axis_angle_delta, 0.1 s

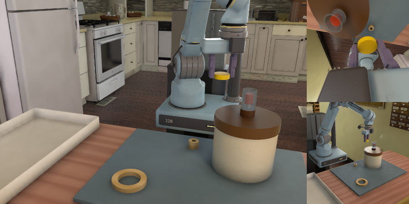R 503 198 1066, -1 0 -100, 41 -91 0, 41. Camera 1270 251 1249, -89 -30 -34, -32 95 0

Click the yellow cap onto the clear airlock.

position: 1.4 4.6 -0.1; rotation: -0.03 -0.01 1.00 2.8; gripper: 3.1
